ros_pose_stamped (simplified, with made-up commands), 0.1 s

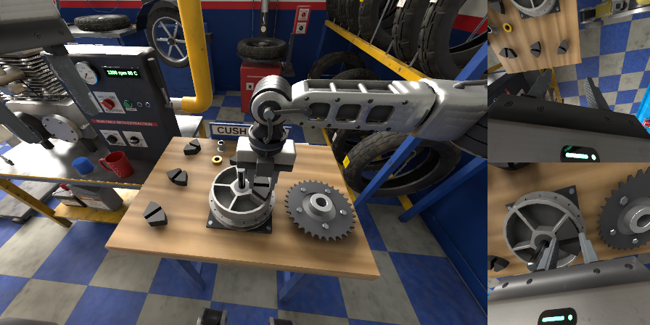R 384 -5 93, 0 0 -100, 1 -100 0, 38. L 290 263 312, 0 0 -100, -93 36 0, 60. Base. Head 6 45. Camera 121 9 428, 70 8 -71, 11 -99 0
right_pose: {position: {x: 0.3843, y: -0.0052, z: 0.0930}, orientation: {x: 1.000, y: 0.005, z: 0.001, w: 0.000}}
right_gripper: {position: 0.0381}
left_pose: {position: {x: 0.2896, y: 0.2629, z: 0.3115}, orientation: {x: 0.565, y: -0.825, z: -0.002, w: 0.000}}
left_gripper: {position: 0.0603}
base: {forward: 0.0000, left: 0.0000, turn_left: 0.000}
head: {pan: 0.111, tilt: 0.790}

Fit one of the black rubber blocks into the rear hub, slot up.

right_pose: {position: {x: 0.3843, y: -0.0052, z: 0.0880}, orientation: {x: 1.000, y: 0.005, z: 0.001, w: 0.000}}
right_gripper: {position: 0.0280}
left_pose: {position: {x: 0.2897, y: 0.2627, z: 0.3117}, orientation: {x: 0.565, y: -0.825, z: -0.002, w: 0.000}}
head: {pan: 0.108, tilt: 0.790}
